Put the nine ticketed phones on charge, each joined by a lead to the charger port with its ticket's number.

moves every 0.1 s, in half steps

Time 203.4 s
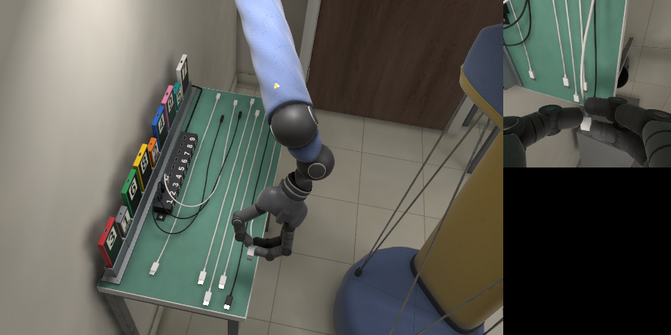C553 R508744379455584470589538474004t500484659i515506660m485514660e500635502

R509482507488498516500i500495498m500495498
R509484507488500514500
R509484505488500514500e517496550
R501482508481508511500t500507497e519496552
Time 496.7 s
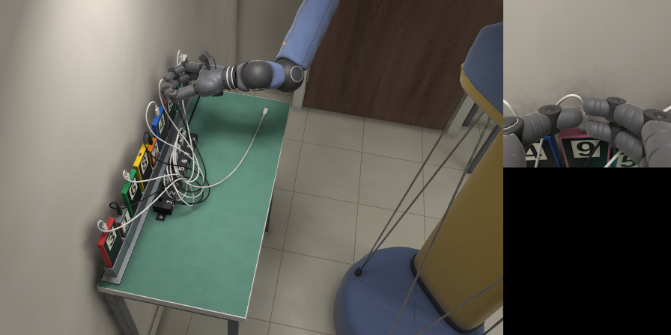C553 R448725491407532518522510597001t500483659i515504659m485510661e571659571

R498502500512500496500
R498504498514500498500e491504493
R499506496512500498500
R501506496508500499500
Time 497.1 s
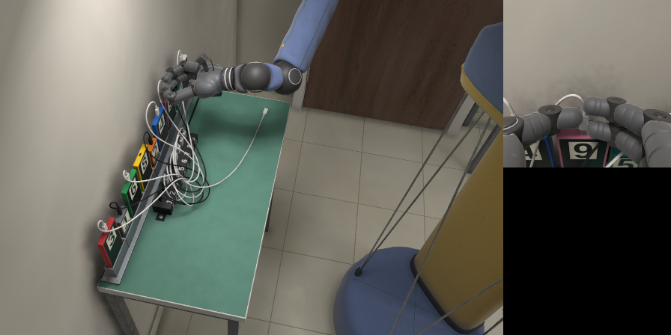C553 R447725491407532520522502598001t500483659i515504659m485510661e570661569

hold
hold
R506504497503500508500
R508504497504500516500t500508497i500495498m500492496
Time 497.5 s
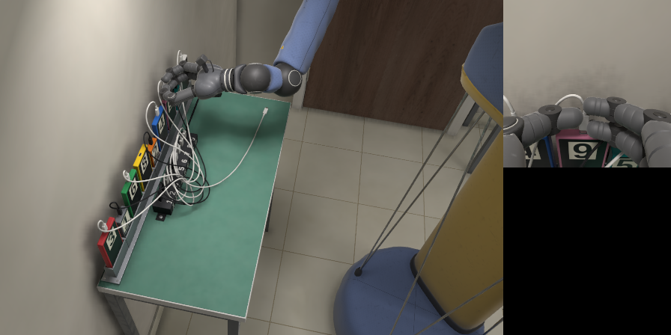C553 R447725491407530521522501598001t500484658i515504659m485510661e570662568

R510506497505500520500t500508496i500495497
R510506499505500520500m500491495
R510508499504500514500t500508496
R506508499503502508500
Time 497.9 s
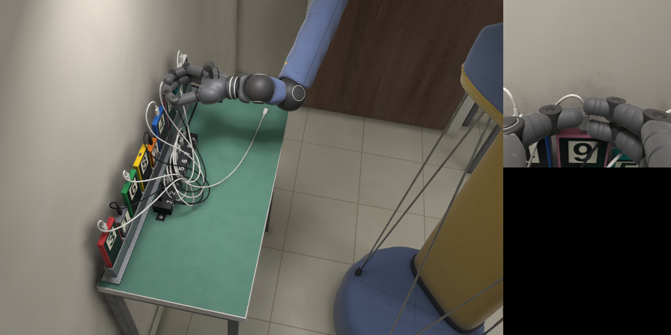C553 R448726490404519521521501598001t500484659i515504660m485511661e572670564

R504508499
hold
hold
hold
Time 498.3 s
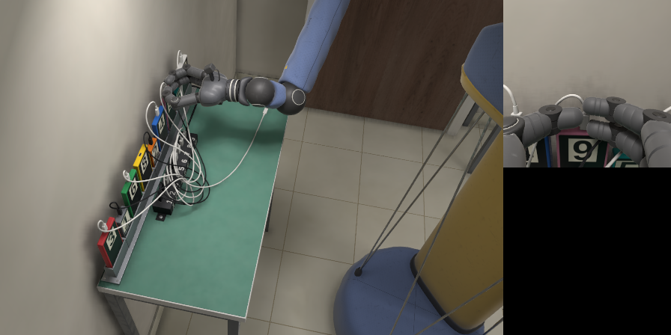C553 R448727490404517522522500597001t500484659i515504660m485511661e573671563

hold
hold
hold
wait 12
R504504499t500509495i500495497
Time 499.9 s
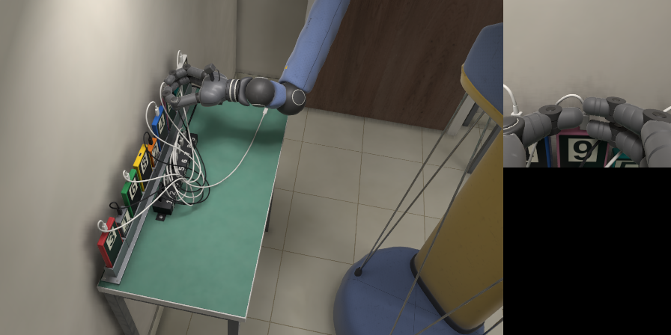C553 R449727490404517522522500597001t500484659i515504660m485511661e573671563

R504508499m500490495
R504510499
R502514500
hold
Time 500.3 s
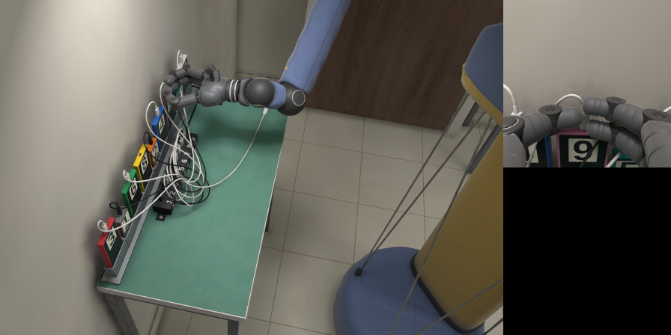C553 R448727490404517522522501597001t500484659i515504659m485511662e573672563

hold
hold
hold
R504514499
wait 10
R504508499
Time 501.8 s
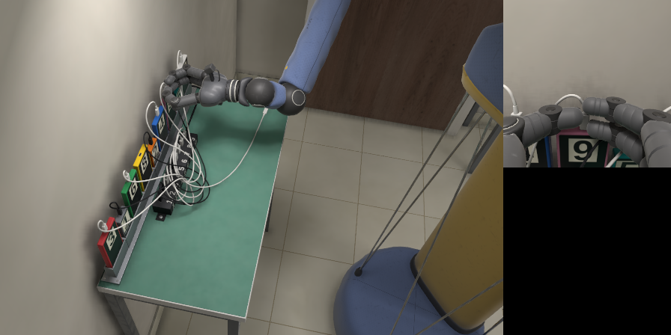C553 R448727490404517522522501597001t500484659i515504659m485511662e573672563

R504504499
R504498499
R504494499
R504494499
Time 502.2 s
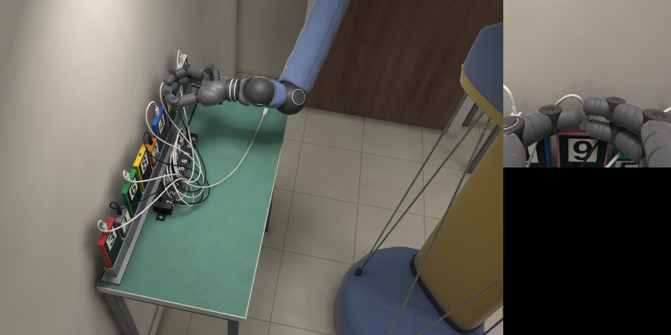C553 R448726490404518522522500597001t500484659i515504660m485510662e573671563

R504494499500500502500
hold
hold
hold
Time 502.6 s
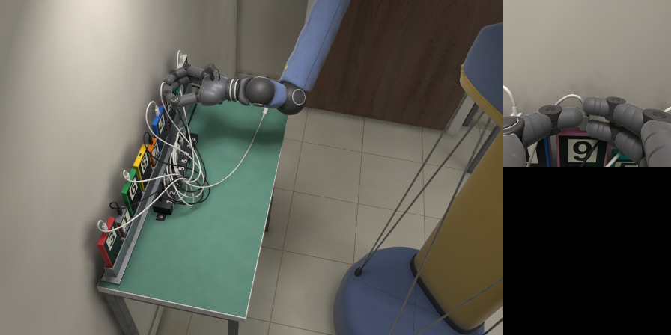C553 R449726490404517522522500597001t500484659i515504660m485510662e573671563

hold
hold
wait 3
Rm500491495
Rt500504497i500502499m500497497
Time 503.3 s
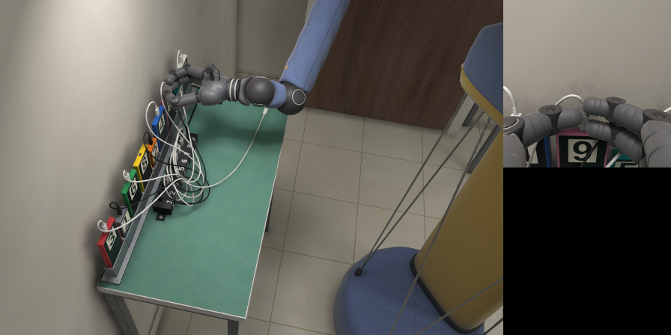C553 R449726490404517522522500597001t500484659i515504660m485510662e573672563

Rt500498499i500511500m500505498
Rt500495500i500515500m500509498
Rm500509499
Rm500505501
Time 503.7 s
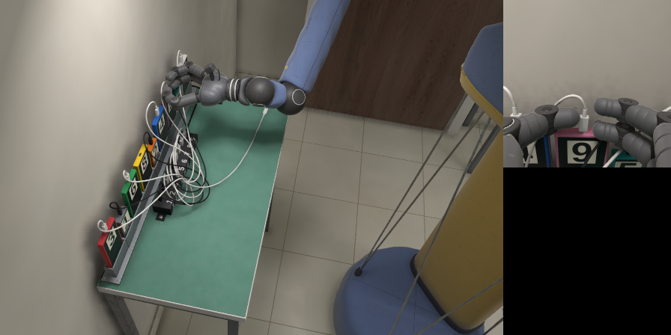C553 R449726491404517522522500597015t500480659i515517659m485518660e573672563

hold
hold
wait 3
R514494496
R524492495
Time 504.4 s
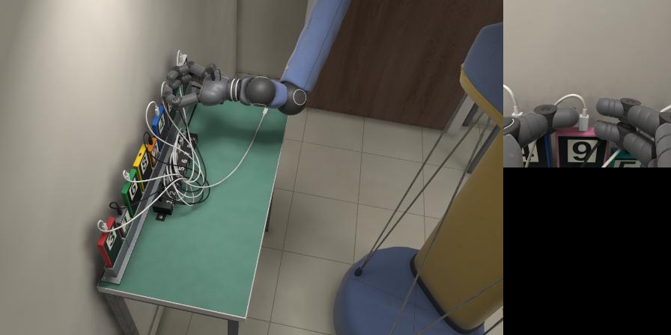C553 R450726490404517522522500597018t500479659i515519660m485519661e573672563

R528490496e515502508
R528486496500498500500
R537478493501486496500
R549470490503472492500
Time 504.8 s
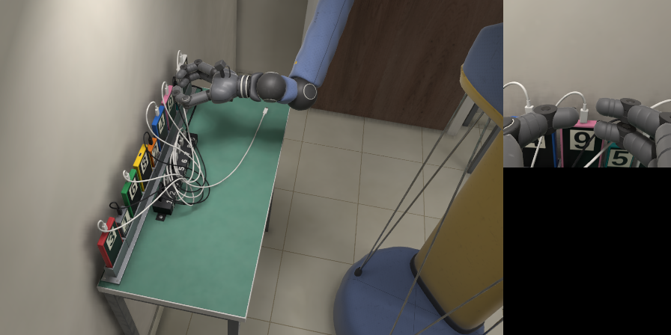C553 R456723489403519516516499599018t500479659i515519660m485519661e576669567

R554466493504464487500
R551472501508466485500
R543476508512468482500
R540478513514470482500
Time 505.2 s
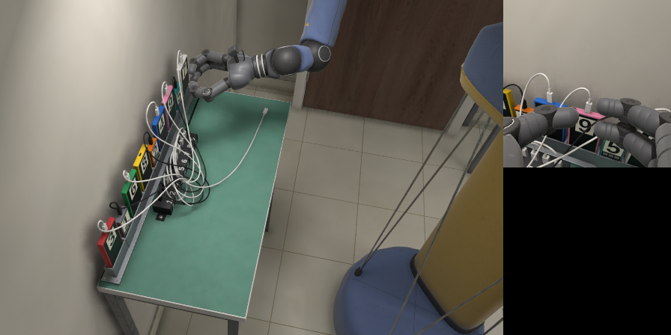C553 R466718489404529495493492599018t500479659i515519660m485519661e573640582

R537480517516470482500
R537484523517470480500
R534482528519470479500
R534484530521470479500
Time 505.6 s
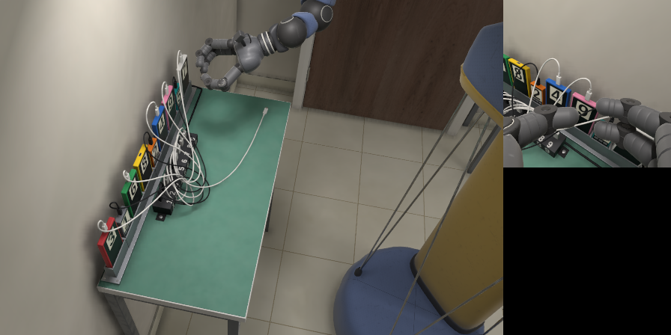C553 R473716494412543481472482594018t500479659i515519660m485519661e566606588

R538488529523468477500e475332495
R543490535527464474500e491336493
R550496540529462472500e507354493
R568532539534460467500
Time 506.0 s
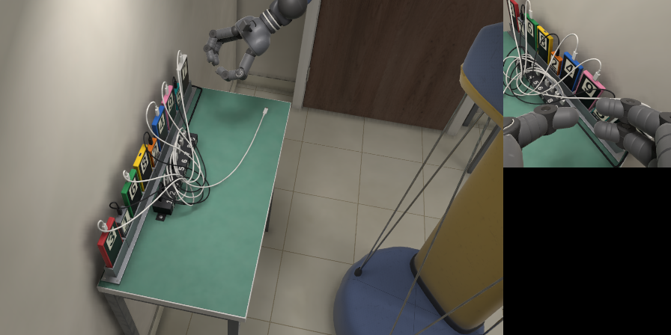C553 R482716500427561471446473580018t500479659i515519660m485519661e564575587

R582564538537456463500
R591588534539454461500
R589590533539456461500t500501499m500499499
R589590531541458458500t500503499i500499500m500498499
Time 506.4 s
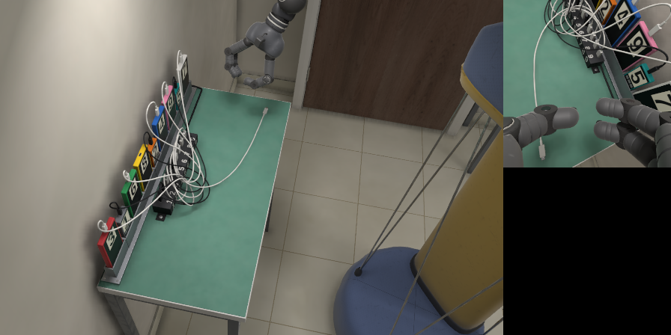C553 R501734507455585473418473551018t500479658i515519660m485519660e563567586

R583586529539462459500t500502500i500498501
R568574527537470457500t500502499i500499499m500498499
R554564525533480457500t500504498i500497498m500496498
R539550523530488464500t500500501i500499500m500500501
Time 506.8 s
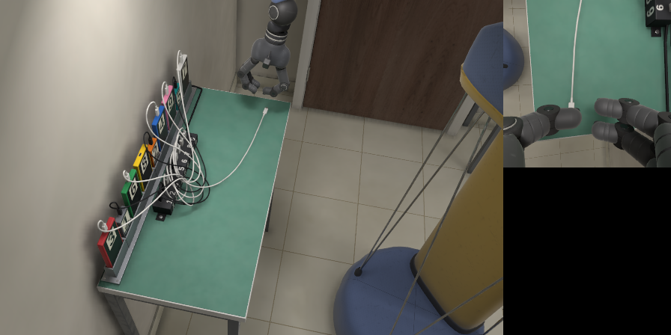C553 R515750513485598488405489529011t500483657i515517659m485516659e562580587

R535542518526490468500t500499501i500500501m500501501
R526528513519492477500
R517516506512496484500
R508506503507498491500
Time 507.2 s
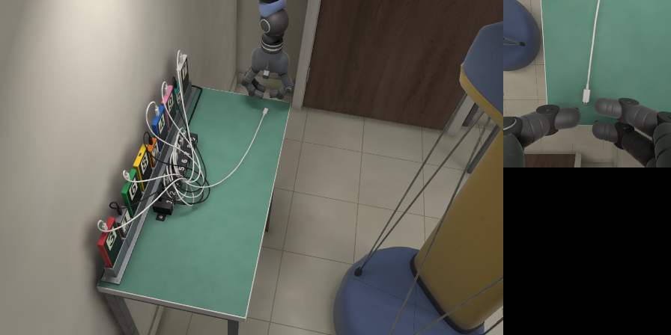C553 R519756516499600498403500524014t500481658i515517660m485517660e562597587

hold
hold
hold
hold
hold
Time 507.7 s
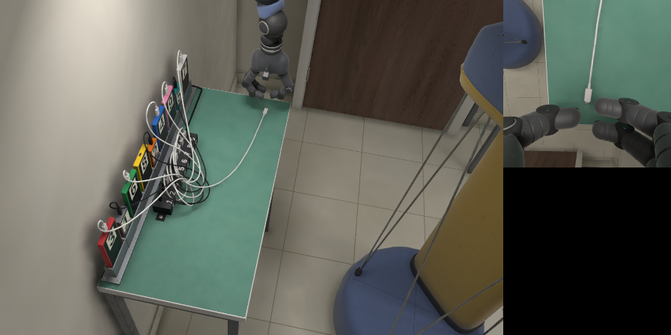C553 R519756516501600499403501523014t500481658i515517660m485517660e562599587

R500498500
hold
R502498498
hold
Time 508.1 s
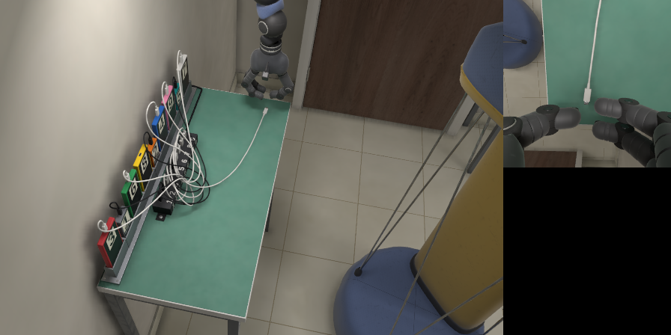C553 R519756516501600499403501523014t500481658i515517660m485517660e562600587

hold
R501506496502502502500
R501518492502504502500
R500532486500506500500
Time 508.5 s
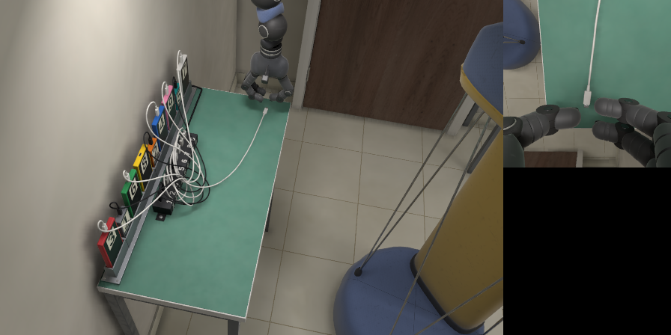C553 R519759515500600500403500525014t500481658i515517660m485517660e563603587

R498538484500506500500
R498542482502508502500e512568496
R498542484502508502500
R502536488
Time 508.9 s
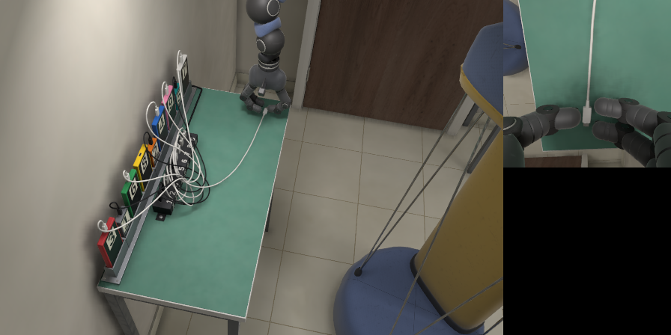C553 R518769512500600500405500530014t500481658i515517660m485517660e564616586

R501526494
R504520497
R504516499
hold
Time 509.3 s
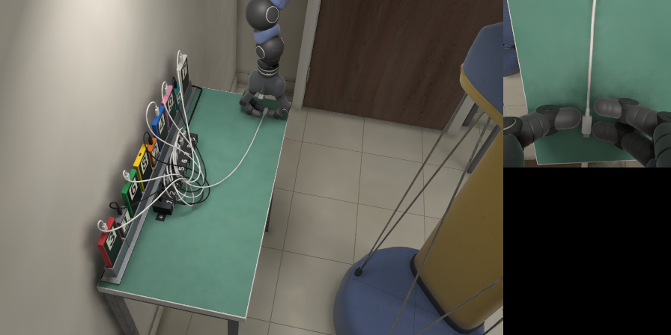C553 R518772511500600501405500530013t500481658i515517659m485517659e565621585

R502502500
hold
Rt500500501i500501501m500501501
hold
R502498500
R502496500
Ri500501501m500501501
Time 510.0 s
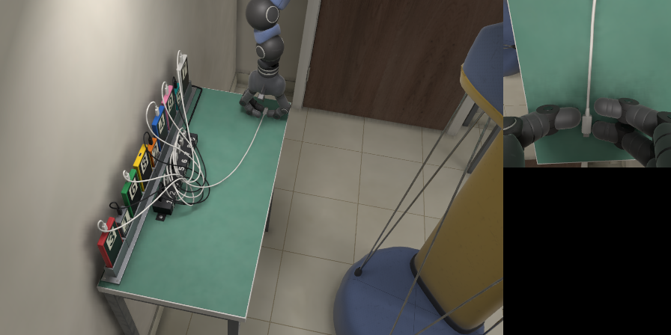C553 R518772512500600501405500530014t500481659i515517660m485517660e565621585

R502496498500498500500i500501501m500501501
R504500497
R504504497
hold
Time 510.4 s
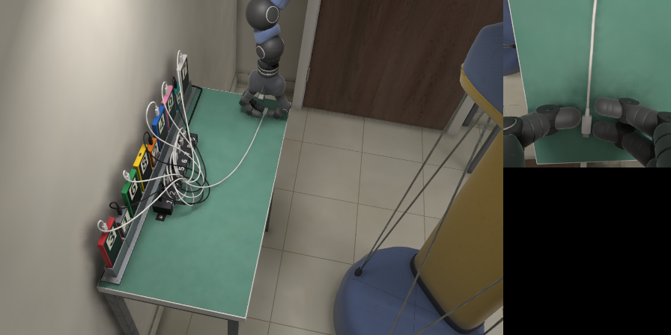C553 R518772511500600501404499529014t500481659i515518660m485518660e565621585

Ri500500501
Rt500499500
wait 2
R504500497
R504496497
hold
R504496497
R504500497
R502504498
